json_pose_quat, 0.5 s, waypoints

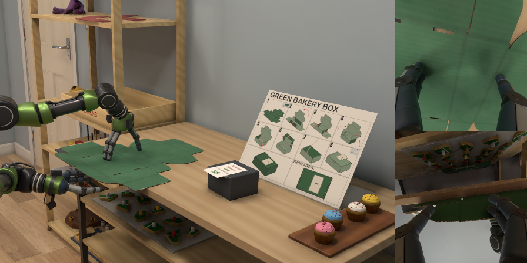R 435 -107 -3, 98 -3 -20, 4 100 6, 100, tips 0 -59 145, 12 58 147, -12 58 147. L 659 42 16, 0 0 -100, 99 11 0, 126, tips 0 75 145, 12 -76 146, -12 -76 146. Base. Camera -259 -1477 614, 62 74 -28, 77 -64 1
{"right": {"position": [0.435, -0.107, -0.003], "rotation": [0.634, 0.032, 0.773, 0.010], "gripper": 0.100, "thumb": [0.000, -0.059, 0.145], "index": [0.012, 0.058, 0.147], "middle": [-0.012, 0.058, 0.147]}, "left": {"position": [0.659, 0.042, 0.016], "rotation": [0.000, -0.667, -0.745, 0.001], "gripper": 0.126, "thumb": [0.000, 0.075, 0.145], "index": [0.012, -0.076, 0.146], "middle": [-0.012, -0.076, 0.146]}, "base": [0.000, 0.000, 0.000]}

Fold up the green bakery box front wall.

{"right": {"position": [0.464, -0.106, 0.043], "rotation": [0.590, 0.036, 0.807, -0.003]}, "left": {"position": [0.657, 0.043, 0.006], "rotation": [0.001, -0.667, -0.745, 0.001], "gripper": 0.119, "index": [0.012, -0.071, 0.148], "middle": [-0.012, -0.071, 0.148]}}
